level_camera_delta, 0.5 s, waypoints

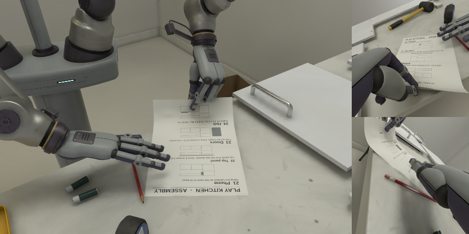R -148 490 452, 26 96 -1, 96 -26 4, 33, tips 61 115 82, 33 159 106, 5 170 111, -22 161 105. L 32 433 639, -30 95 -11, -46 -4 89, 0, tips 17 -43 138, 23 -56 138, 6 -33 82, -11 -28 70. Camera 1222, -2 60 80, 100 4 0

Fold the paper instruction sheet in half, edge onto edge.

R500500500500500500499t500500500i500500500m500499500r500500500 L500499499513505500501t501485495i499514494m500501497r500500500
